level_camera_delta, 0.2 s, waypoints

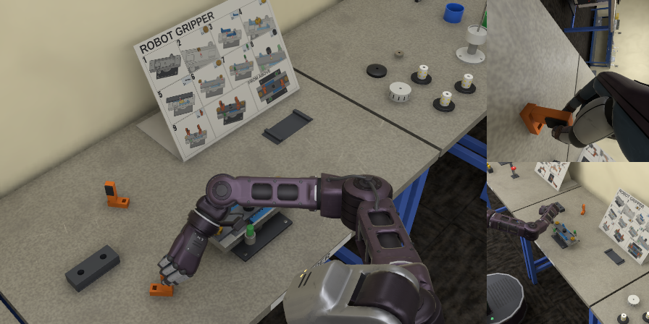R -145 988 701, -67 74 2, -4 0 -100, 7, tips 13 25 105, 13 52 106, 6 36 62, -8 34 55, -18 33 50. Base. Camera 1046, 0 70 72, 100 0 0

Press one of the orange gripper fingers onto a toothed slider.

R500500500500500500493t501506498i501494497m500500499r500500499l500500500 B500500500
